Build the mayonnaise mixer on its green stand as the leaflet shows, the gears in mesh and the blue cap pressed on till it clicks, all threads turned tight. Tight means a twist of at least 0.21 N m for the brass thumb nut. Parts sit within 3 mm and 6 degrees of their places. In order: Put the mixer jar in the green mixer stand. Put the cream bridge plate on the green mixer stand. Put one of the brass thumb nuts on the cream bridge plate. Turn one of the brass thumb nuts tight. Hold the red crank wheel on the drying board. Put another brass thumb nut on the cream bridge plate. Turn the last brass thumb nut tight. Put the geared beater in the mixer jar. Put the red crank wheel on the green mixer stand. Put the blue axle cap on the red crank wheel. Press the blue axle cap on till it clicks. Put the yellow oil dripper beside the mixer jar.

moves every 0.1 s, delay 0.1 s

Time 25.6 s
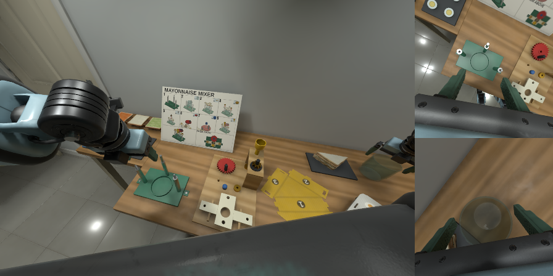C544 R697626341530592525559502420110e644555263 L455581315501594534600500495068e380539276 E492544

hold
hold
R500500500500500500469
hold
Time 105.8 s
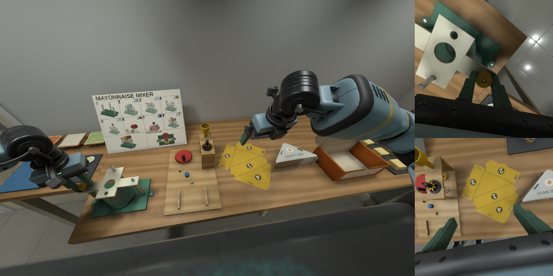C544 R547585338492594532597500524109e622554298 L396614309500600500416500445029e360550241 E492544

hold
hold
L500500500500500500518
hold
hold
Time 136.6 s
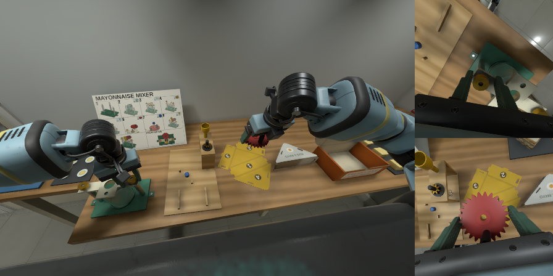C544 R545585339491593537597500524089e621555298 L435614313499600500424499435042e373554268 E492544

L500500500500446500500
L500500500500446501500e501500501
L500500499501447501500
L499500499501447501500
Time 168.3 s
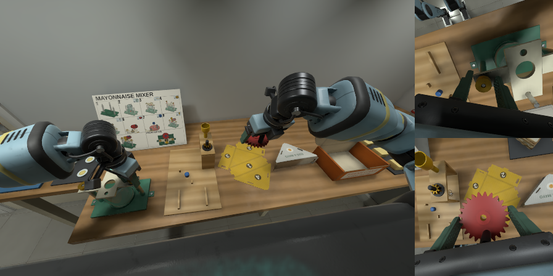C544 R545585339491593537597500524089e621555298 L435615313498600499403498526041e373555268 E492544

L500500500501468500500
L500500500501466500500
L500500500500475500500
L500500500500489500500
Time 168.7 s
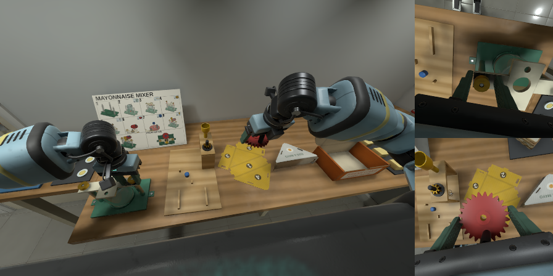C544 R545585339491593537597500524089e621555298 L435615313498600499401498487041e373556268 E492544

hold
hold
L500500500500500500476
hold
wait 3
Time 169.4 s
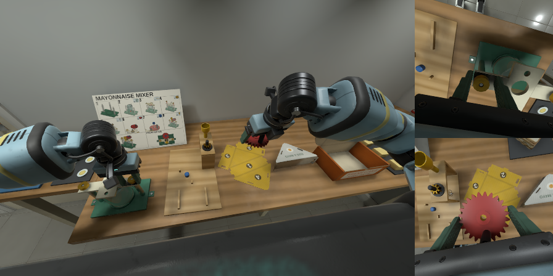C544 R545585339491593537597500524089e621555298 L435615313498600499401498484038e373556268 E492544

hold
hold
hold
L497500500500501501500
L497500500500504501500
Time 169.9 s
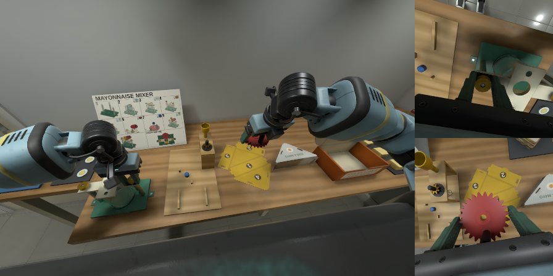C544 R545585339491593537597500524089e621555298 L435615313498600500401498485029e373556268 E492544

L497500500500507501500
L497500499500509501500
L497500499499509500500
L498500499499507500500
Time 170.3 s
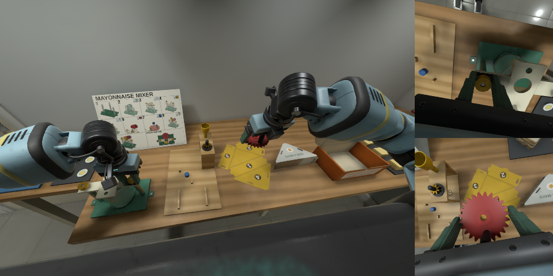C544 R545585339491593537597500524089e621555298 L435615313498600500400498495030e373556268 E492544

L498500499500505501500
L498500499500504501500
L498500500500503501500
L498500500500503501500
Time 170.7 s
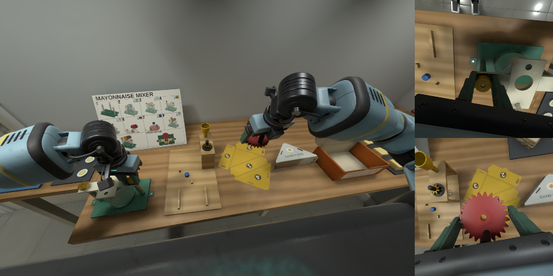C544 R545585339491593537597500524089e621555298 L435615313498600500400498502029e373556268 E492544

L498500500500504500500
L498500500499506500500
L498500500499508501500
L499500500500509501500
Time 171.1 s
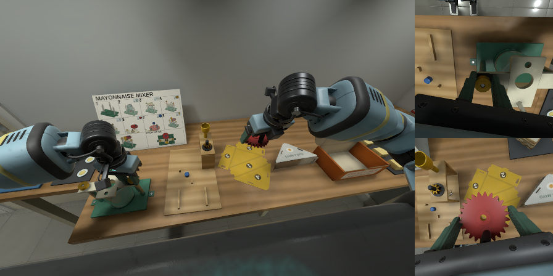C544 R545585339491593537597500524089e621555298 L435615313498600499400499509028e373556268 E492544

L499500501500509500500
L499500501500509500500e500496500
L500500501500509500500
L500500501500509500500
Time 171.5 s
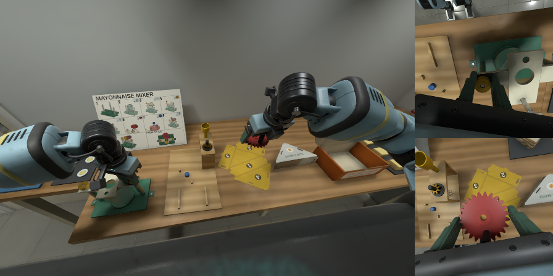C544 R545585339491593537597500524089e621555298 L435615313498600499403498523028e373555268 E492544

L500500500500510500500
L500500500500510500500
L500500500500510500500
L500500500500499500500
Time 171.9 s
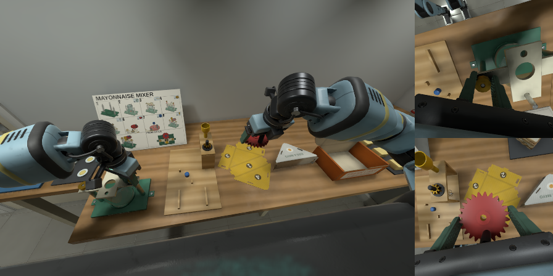C544 R545585339491593537597500524089e621555298 L435615313498600499406499535027e373555268 E492544

hold
hold
hold
hold
L500500500500499500519
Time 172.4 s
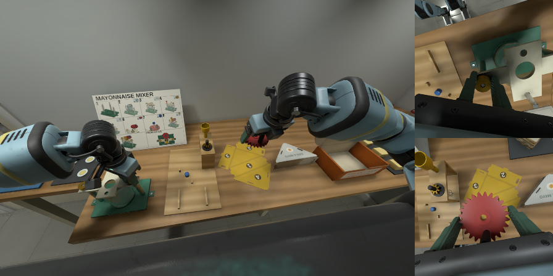C544 R545585339491593537597500524089e621555298 L435615313498600499406499534027e373555268 E492544

hold
hold
hold
L500499500
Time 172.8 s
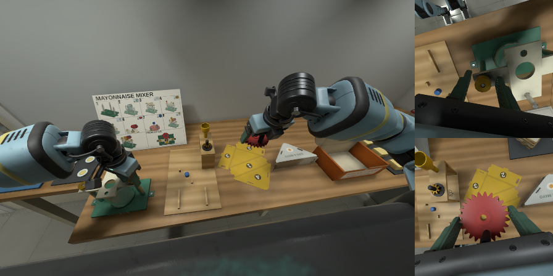C544 R545585339491593537597500524089e621555298 L435615313498600499406499533046e373555268 E492544

L500494500
L500488500
L501483500
L501482500500496500500
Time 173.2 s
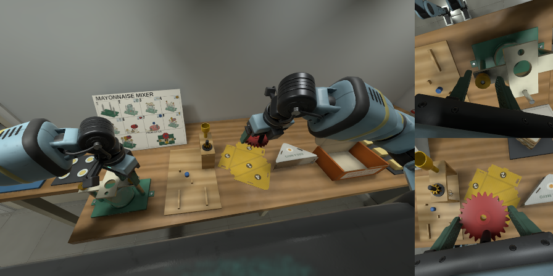C544 R545585339491593537597500524089e621555298 L435610313498600499406499533046e373553268 E492544

L500489500500478500500
L500497500501458501500
L500500500501448501500
L500500500501447500500e500499500
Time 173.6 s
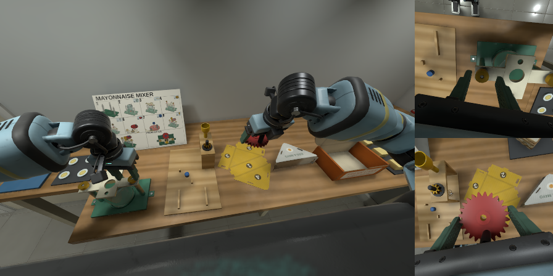C544 R545585339491593537597500524089e621555298 L435607313498600499404498471046e373553269 E492544

L500500500501447500500
L500500500501447500500
L500500500501447501500
L499500500500447501500
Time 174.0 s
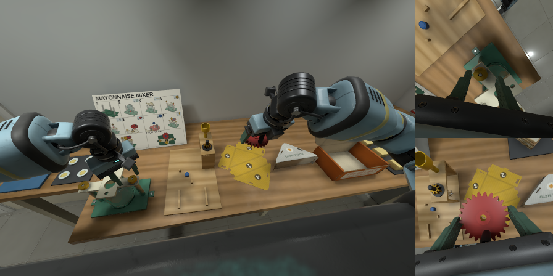C544 R545585339491593537597500524089e621555298 L435607313498600499445498416046e373553269 E492544

L500500500501446500500e500500500
L500500500501450500500
L500500500501470500500
hold
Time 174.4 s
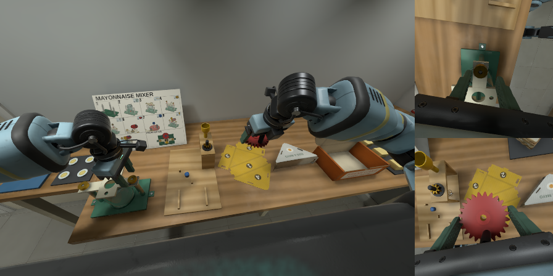C544 R545585339491593537597500524089e621555298 L435607313498600499509499400046e373554268 E492544

L500500500500498500500
hold
hold
L502488501
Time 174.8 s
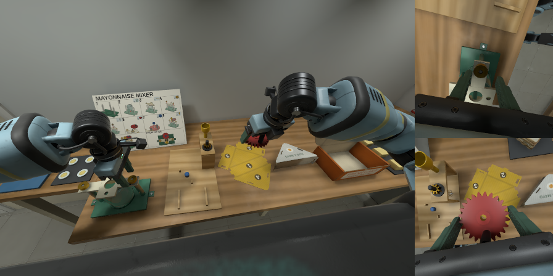C544 R545585339491593537597500524089e621555298 L435607313498600499511499401046e373554268 E492544

L506477503501498499500
L518477511502492498500
L531484520503487496500
L538490524503484495500
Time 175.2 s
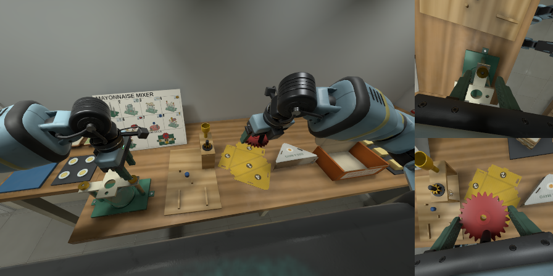C544 R545585339491593537597500524089e621555299 L442598318502600502521502402046e377551274 E492544

L540493525504483494500e525497525
L540495525505483494500
L539495525505483495500
L540496525504482495500
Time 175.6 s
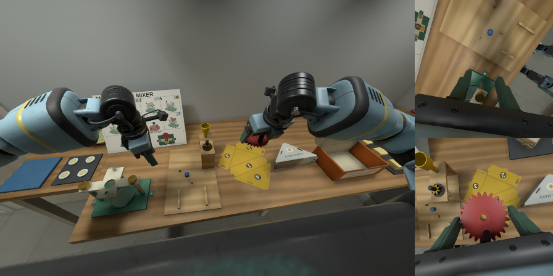C544 R545585340491593537597500524089e621555299 L460596329508599509546505411046e389551285 E492544

L540495525505482494497
L539494526505483494500
L538494525505483494500
L539495525505483494500
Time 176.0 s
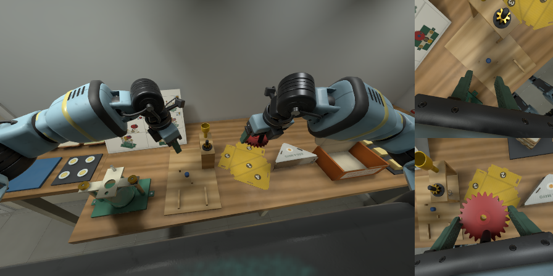C544 R545585340491593537597500524089e621555299 L479593341513597520571505430043e402551294 E492544

L539495525505483494500
L539495526504483495500
L539495525504483495500
L536502523505484495500
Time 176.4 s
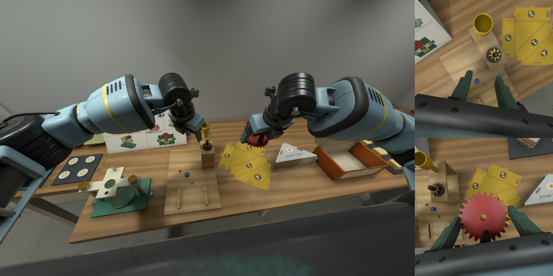C544 R545585340491593537597500524089e621555299 L497592352515595529587502451043e419550300 E492544

L530510520504486495500
L518517512503492497500
L506519505
L499513501
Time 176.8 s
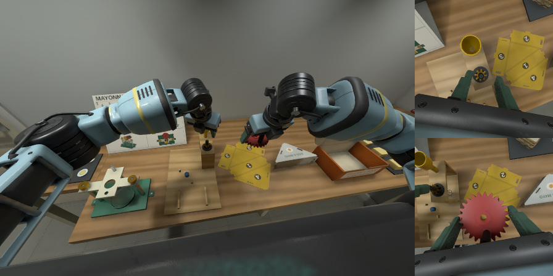C544 R545585340491593537597500524089e621555298 L503598357514593534591500460043e427554302 E492544

L499505500500500500500
hold
hold
L499508500
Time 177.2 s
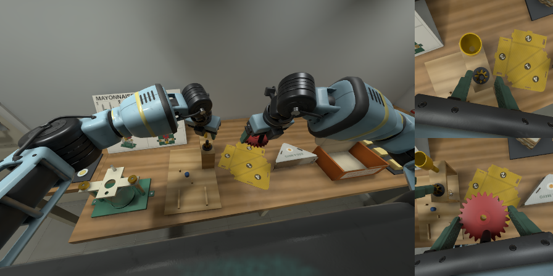C544 R545585340491593537597500524089e621555299 L503599357514593534592500460043e427554302 E492544

L498515499500499500500
L498519499
L499517500
L500516500499500499500
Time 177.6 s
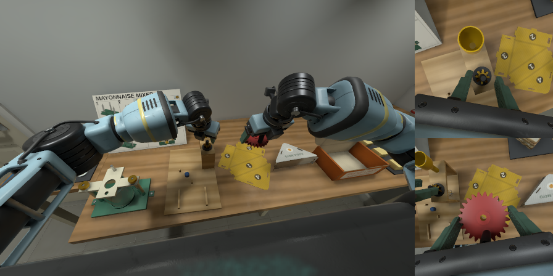C544 R545585340491593537597500524089e621555299 L503606356514593534592500461043e427558301 E492544

L500513500
L500507500500500500500
L500502500
hold
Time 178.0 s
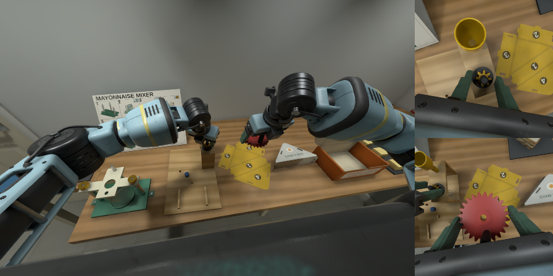C544 R545585340491593537597500524089e621555299 L503610356515593533592500461043e427560301 E492544

L500500500500500500460
L500500500500500500460
L500500500500500500462
hold
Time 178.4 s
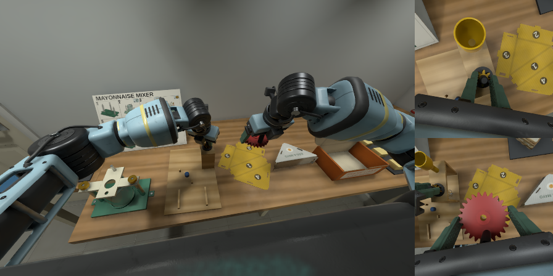C544 R545585340491593537597500524089e621555299 L503610356515593533592500461014e427560301 E492544

hold
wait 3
L500489500
L500476500
L500463500
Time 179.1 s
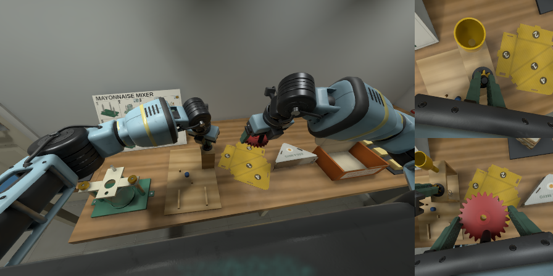C544 R545585339491593537597500524089e621555298 L503606356515593533592500461013e427558301 E492544

L500456500
L500450500
L498450499
L486459494
